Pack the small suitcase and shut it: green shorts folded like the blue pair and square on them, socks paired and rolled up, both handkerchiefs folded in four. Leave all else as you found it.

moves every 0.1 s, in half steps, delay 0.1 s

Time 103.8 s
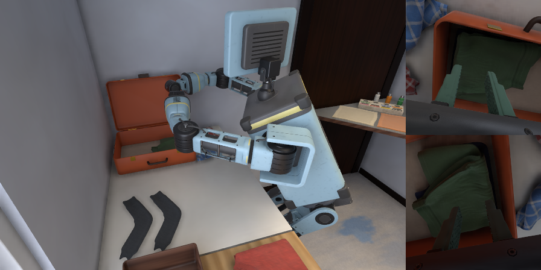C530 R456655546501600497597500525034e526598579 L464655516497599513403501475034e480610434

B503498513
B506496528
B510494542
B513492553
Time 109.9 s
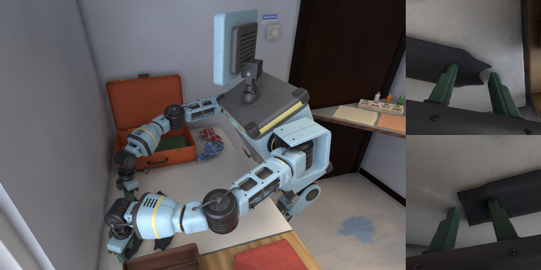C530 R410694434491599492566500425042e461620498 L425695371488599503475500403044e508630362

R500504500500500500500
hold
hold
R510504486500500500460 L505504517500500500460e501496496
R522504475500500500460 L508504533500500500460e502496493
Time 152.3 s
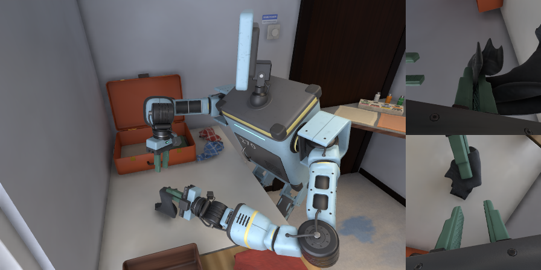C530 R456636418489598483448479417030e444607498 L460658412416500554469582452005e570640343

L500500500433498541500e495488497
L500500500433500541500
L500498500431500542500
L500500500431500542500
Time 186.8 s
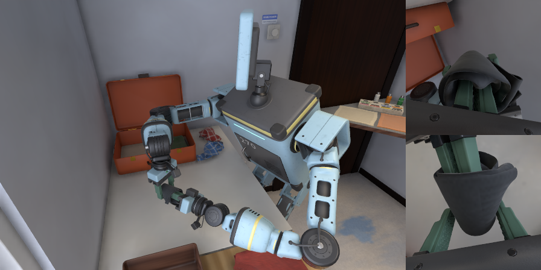C530 R459661413500600500447500415054e447616489 L460657413415500553454451426005e575654348

R500500500500500500497
R500500500500500500497
R500500500500500500497 L499500498
R500500500500500500497
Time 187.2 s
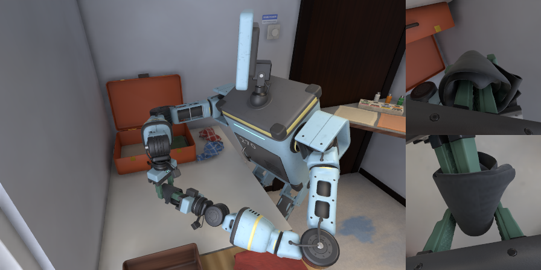C530 R459661413500600500447499415048e447616489 L460657413416500554453451426005e575653348

R501500502500500500497
R501500502500500500497
R501500502502500499497
hold
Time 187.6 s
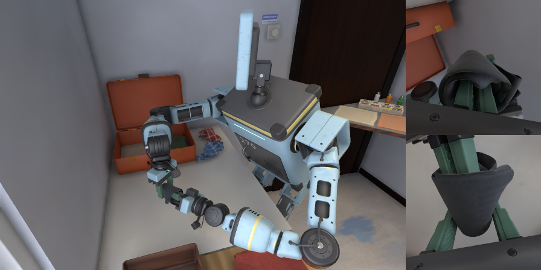C530 R458661413499600500446499416043e447616489 L460657413416500554453451426005e575653348

R501500502500500500497
hold
R501500502499500498497
hold
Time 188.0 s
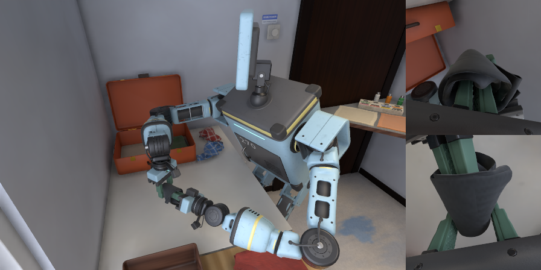C530 R458661413500600499446499416041e447616489 L460657413416500554453451426004e575653348

R501500502502500499497
R501500504502500499497
R501500504500500500497
R501500502500498500497
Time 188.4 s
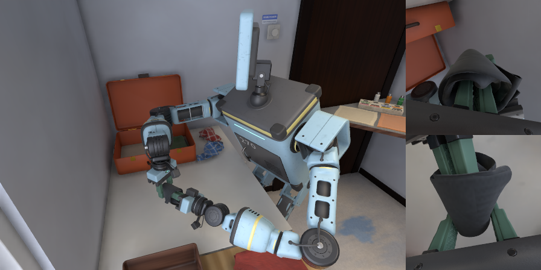C530 R458661413500600499446499416041e447616489 L460657413416499554453451426004e575653348

R501500502502498499497
R501500502502500499500
R501500502500500500497
R501500504500500500497
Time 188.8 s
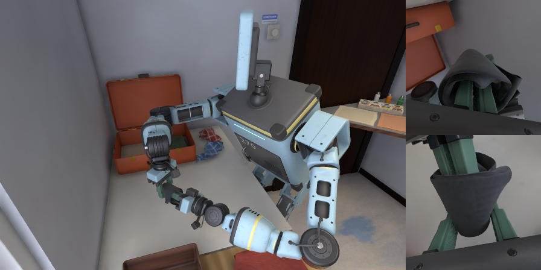C530 R458661413500600499447499416041e447616489 L460657413416500554453451426004e575653348

R501500504502500499497
R501500502502500499497
hold
hold
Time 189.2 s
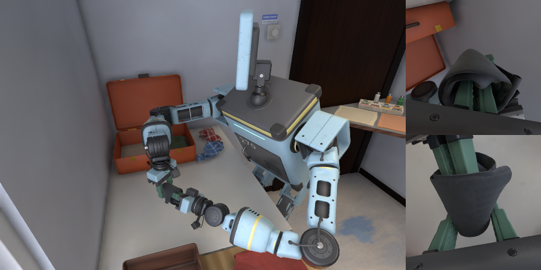C530 R458661413500600500446500416041e447616489 L460657413416500554453451426004e575653348

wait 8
R493500504
R485500507
R485500507500500500497
R493500504500500500497
R500500500500500500497
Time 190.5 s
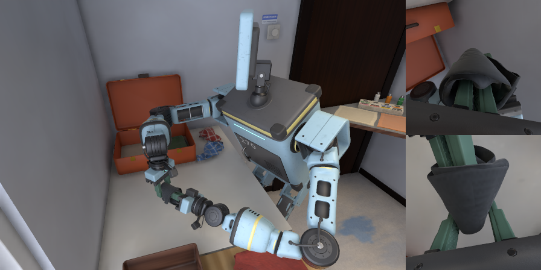C530 R456661414500600500446500416036e446616490 L460657412415500553453451426005e575653348

R502500499500500500497
R500500500500500500497
R500500500500500500497
R500500500500500500497
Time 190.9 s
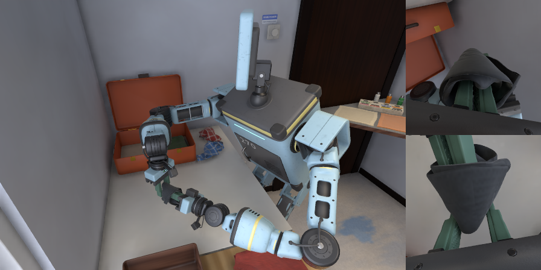C530 R456661414500600500446500416030e446616490 L460657412415500553454451426005e575653348

R502500499500500500497
R500500500500500500497
R500500500500500500497
R500500500500500500497
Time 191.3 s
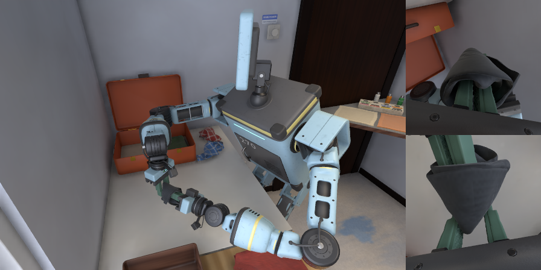C530 R456661414500600500446500416025e446616490 L460657412415500553454451426005e575653348

R502500499500500500497
R502500499500498500497
R502500499500498500497e500492500
R500500500500500500497
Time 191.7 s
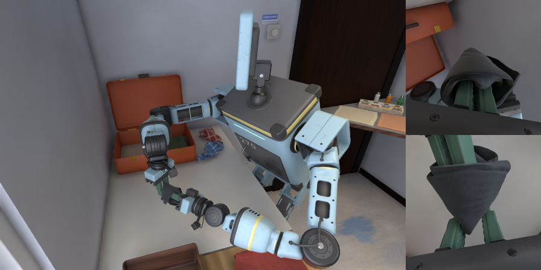C530 R456661414500600500447500415020e446616490 L460657412415500553453451426005e575653348

R500500500500500500497
R502500499500500500497
R502500499500500500497
R502500499500500500497
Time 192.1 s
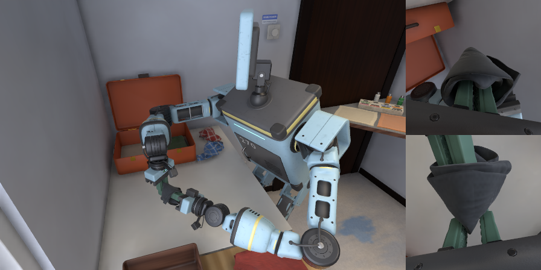C530 R456661414500600500446499416015e446615490 L460657412415500553453451426005e575653348

R502500499500500500497
R502500499500500500497 L498500501500500500510
R502500499500500500497 L498500501500500500507
R502500499499500498497
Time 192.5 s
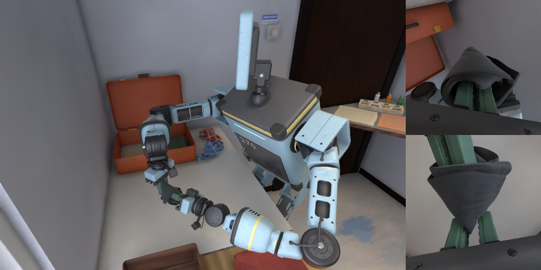C530 R456661414499600500446499416012e446615490 L460658412416500553453451426013e575653348

R502500499499498498497
hold
R502500499500500500497
hold
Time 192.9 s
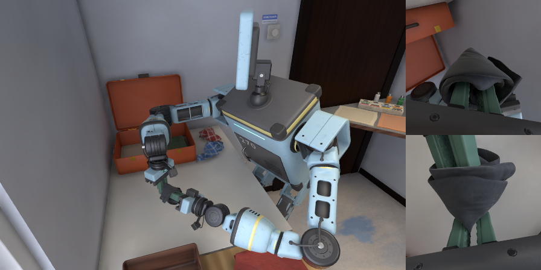C530 R456661414500600499447500415007e446615490 L460657412415500553453451426011e575653348

hold
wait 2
R499500502
R495500504
R490500507
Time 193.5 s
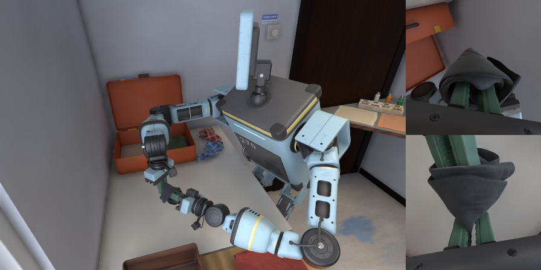C530 R456661414500600499446500416007e446615491 L460657412416500553453451426011e575653348

R486500508
R486500508
R490500507
hold
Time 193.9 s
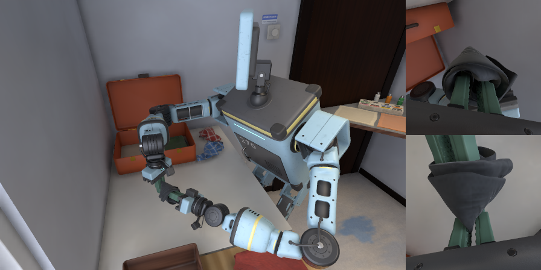C530 R453661416500600499446500416007e446615492 L460657412415500553453451426012e575653348

hold
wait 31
L500500500500500500494
L500500500500500500494
L500500500500500500495
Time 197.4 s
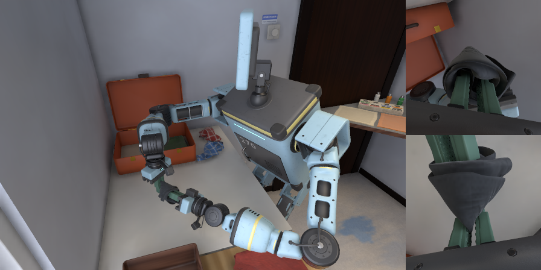C530 R453661416500600500446500416007e446615493 L460657413415500553453451426005e575653348

hold
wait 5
R501500498
R505500496
R507500496
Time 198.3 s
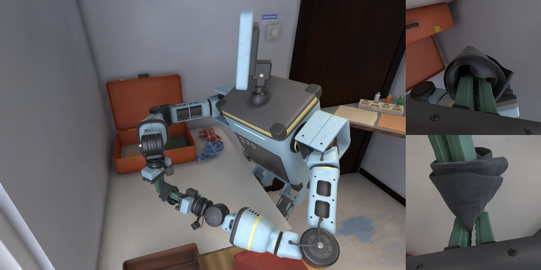C530 R453661416500600500446500416007e446615492 L460657413415500553453451426005e575653348

R509500495
R509500495
hold
R503500497
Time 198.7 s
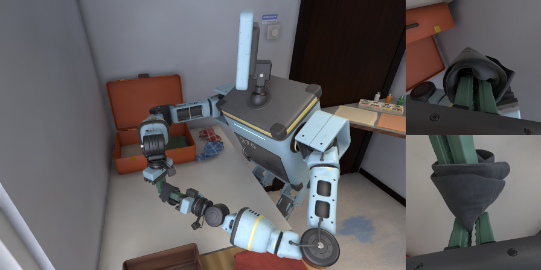C530 R455661415500600500446500416007e446616491 L460658412415500553453451426005e575653348

hold
hold
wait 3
R500502500500500500531
hold
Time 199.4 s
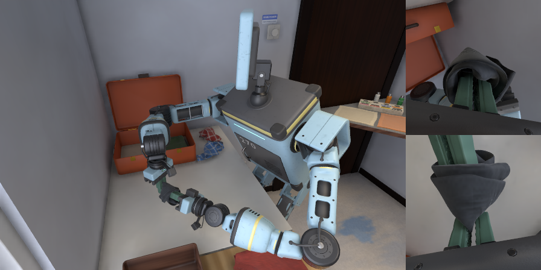C530 R455661415500600500446500416012e446616491 L460658412415500553454451426005e575653348

hold
hold
hold
R502500499
R503500497
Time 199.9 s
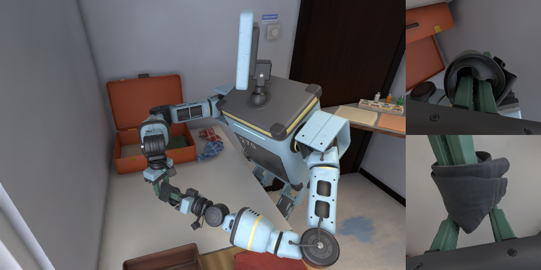C530 R455661415500600500446500416038e446616491 L460657413416500553453451426005e575653348

R507502496
R507504496
R505504496
hold
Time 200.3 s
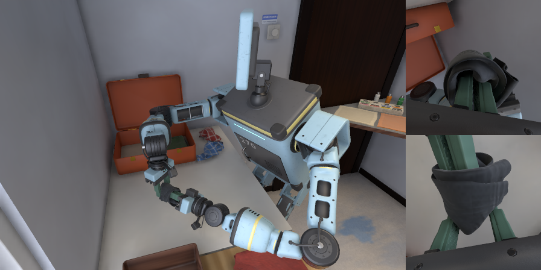C530 R456662414500600500446500416038e446616490 L460657413415500553453451426005e575653348

hold
R502500499500500500494
hold
R500500500500500500494
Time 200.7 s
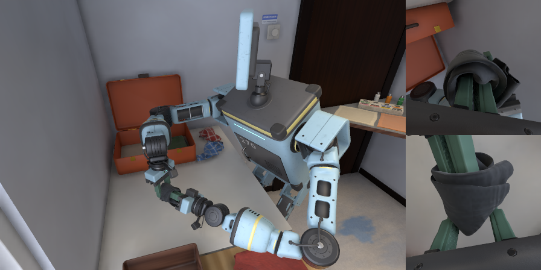C530 R456662414500600500446500416032e447616490 L460657413416500553453451426005e575653348

hold
R500500500500500500494
hold
R502500499500500500494
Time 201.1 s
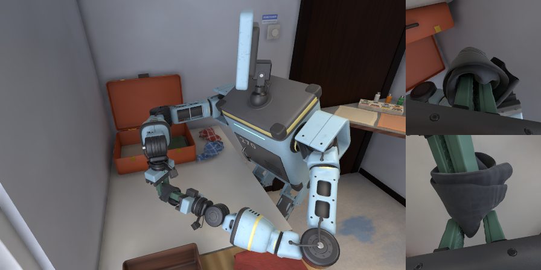C530 R456662414500600500446500416023e447616490 L460658413416500554453451426005e575653348

hold
R502500499500498500494
hold
R502500501500500500495
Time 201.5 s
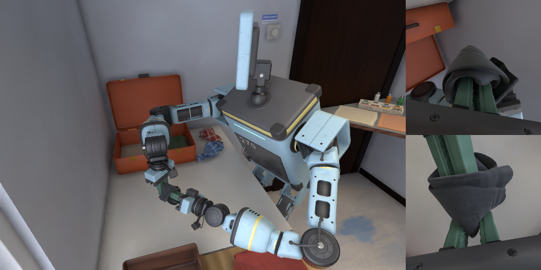C530 R456662414500600500447499415014e447616490 L460658412416500554453451426005e575653348

hold
R504500499500500500495
hold
hold
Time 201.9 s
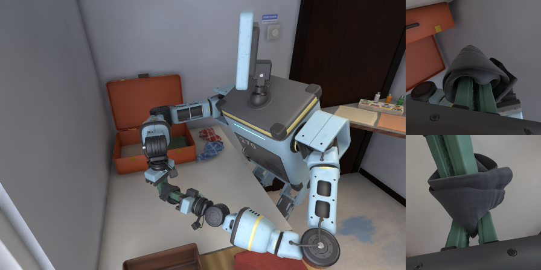C530 R456662414499600500446499416012e447616490 L461658413416500554453451426005e575653348

hold
R502502501499498498496
hold
R504500499
R504500499
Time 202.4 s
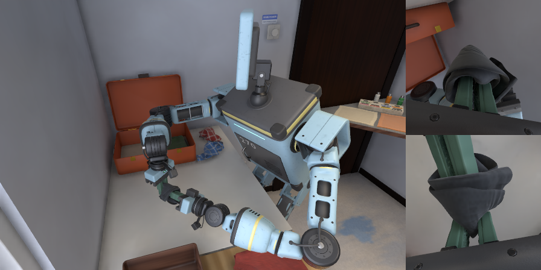C530 R456662414500600499446499416012e446616490 L461658413416500554453451426005e575653348

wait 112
L498498501500500500510
L498498501500500500507
hold
hold
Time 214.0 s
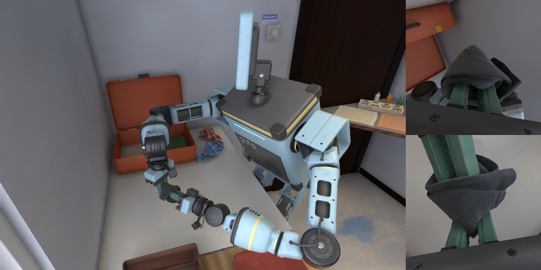C530 R456662414500600499446499416011e446616490 L461658413416500554453451426011e575653347

hold
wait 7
R501502502502500499490
R497502505
R492502507500498500495
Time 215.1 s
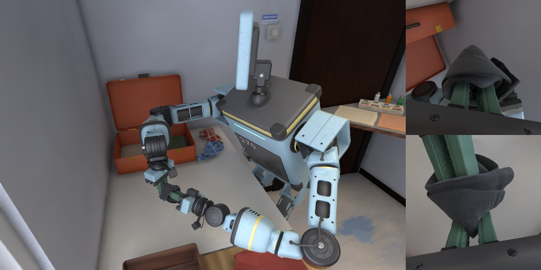C530 R456662414500600500446500416009e446616490 L461658412416500554453451426012e575653347

R488500508500498500495
R486500508500500500495
R486500508
R488500508
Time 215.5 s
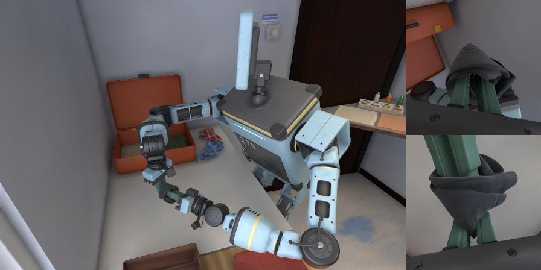C530 R453662416500600500447500415009e446616492 L460657413416500554453451426012e575653348

R491500505
hold
hold
hold
